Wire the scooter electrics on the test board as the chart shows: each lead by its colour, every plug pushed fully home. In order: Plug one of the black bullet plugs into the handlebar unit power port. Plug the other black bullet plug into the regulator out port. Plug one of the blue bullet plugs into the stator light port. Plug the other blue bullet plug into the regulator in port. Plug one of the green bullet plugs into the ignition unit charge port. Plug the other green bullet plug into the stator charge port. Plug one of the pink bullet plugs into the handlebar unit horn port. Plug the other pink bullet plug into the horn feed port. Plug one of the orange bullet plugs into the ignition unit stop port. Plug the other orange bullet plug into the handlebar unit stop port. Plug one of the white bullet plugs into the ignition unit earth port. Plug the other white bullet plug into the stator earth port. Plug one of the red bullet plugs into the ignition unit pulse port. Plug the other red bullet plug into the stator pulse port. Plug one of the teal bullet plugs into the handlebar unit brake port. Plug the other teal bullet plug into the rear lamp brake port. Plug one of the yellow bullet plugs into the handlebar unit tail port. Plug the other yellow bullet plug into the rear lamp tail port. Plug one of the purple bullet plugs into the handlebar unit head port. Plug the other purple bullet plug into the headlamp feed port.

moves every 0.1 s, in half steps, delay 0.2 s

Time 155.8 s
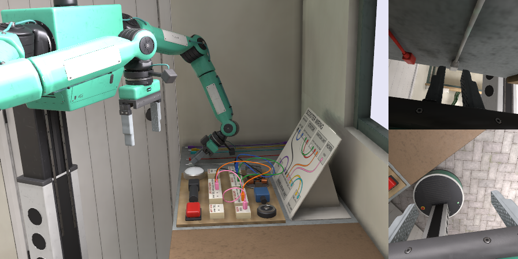C516 R466573508500600500458500409110e395532451 L486664710424564501499501400024e494546736

L498504500
L498504500
hold
hold
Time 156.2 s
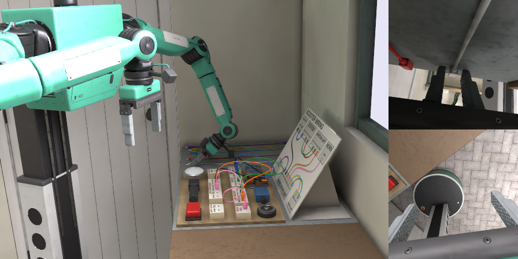C516 R466573508500600500458500409110e395532451 L486666710424564501499500400024e494547735

L498502500500498498476
hold
L498502500500500500500
hold
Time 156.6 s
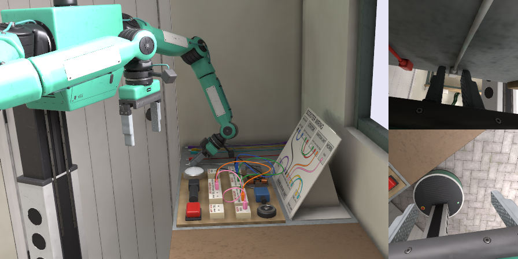C516 R466573508500600500458500409110e395532451 L486666710424565500500500400024e494547735

hold
hold
hold
hold
